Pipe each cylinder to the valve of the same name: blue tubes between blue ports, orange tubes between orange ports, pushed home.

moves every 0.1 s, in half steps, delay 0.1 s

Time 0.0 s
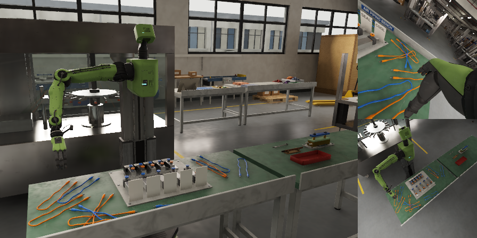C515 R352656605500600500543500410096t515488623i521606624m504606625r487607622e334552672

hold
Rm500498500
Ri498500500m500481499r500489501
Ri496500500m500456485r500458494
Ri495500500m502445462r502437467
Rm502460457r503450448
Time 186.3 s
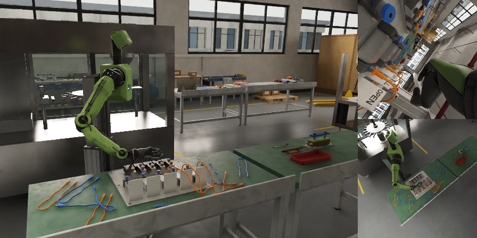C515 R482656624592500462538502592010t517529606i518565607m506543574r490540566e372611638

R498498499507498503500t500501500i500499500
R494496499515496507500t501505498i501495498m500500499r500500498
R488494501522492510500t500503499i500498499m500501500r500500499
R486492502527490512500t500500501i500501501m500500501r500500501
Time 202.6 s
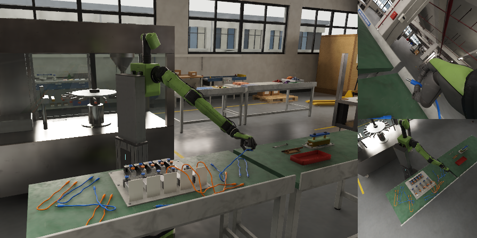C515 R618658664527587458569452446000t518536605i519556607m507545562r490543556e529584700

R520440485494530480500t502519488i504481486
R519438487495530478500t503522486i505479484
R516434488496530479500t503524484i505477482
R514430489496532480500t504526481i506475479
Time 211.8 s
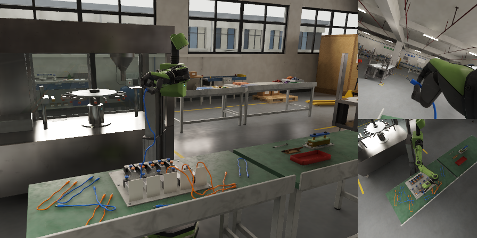C515 R469556571450570449426435484000t519536606i519556607m507545562r490543555e476553664

R548516500498486499500
R548514501498486499500t500512493m500500501r500500501
R549514502498486499500
R550514500496484498500
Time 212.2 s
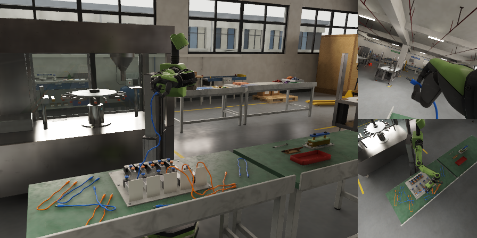C515 R480559570456569442427435478000t519536606i519556607m507545562r490543555e477555664

R550516500496484498500
R549514502498484499500
R552514501497482501500
R567520506496476500500
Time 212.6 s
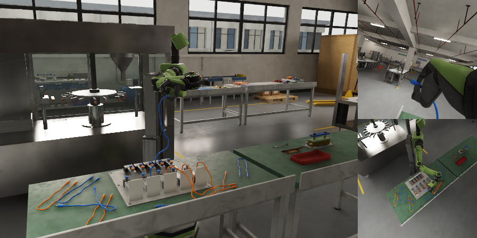C515 R490562570463568437430435472000t519536606i519556607m507545563r490543556e477557664

R586528512496470498500
R594530516497466497500
R593528517497464497500t500514493i503486490
R590528518498464499500t501517491i504484488e499516502
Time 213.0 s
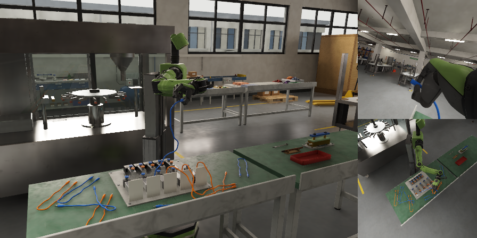C515 R508568572477566428437434459000t519536606i519556607m507545563r490543556e478561664

R587528521500464500500t501519488i504481485
R585524525500464500500t501516491i504483488
R584528527500462500500t501519489i504481486
R580524527500462500500t502521487i505479483
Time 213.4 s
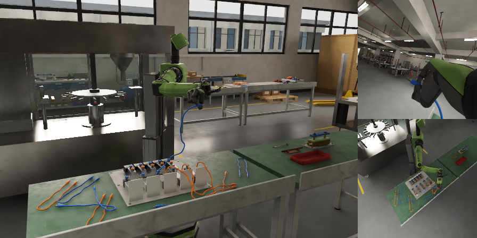C515 R530575577500565424452434443000t518536606i519556607m507545563r490543556e477564664

R577524528501462503500t503524484i506477480
R575520529500462504500t503526482i506475478
R571518532500462504500
R568518535500462504500
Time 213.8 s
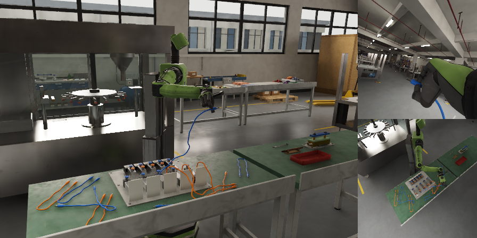C515 R548580583520566427471433432000t518537605i519556607m507545563r490543556e477565665

R565518536501464507500t504525482
R561516534500464509500
R559514535500462509500t503524483i506476479
R554514535499464508500
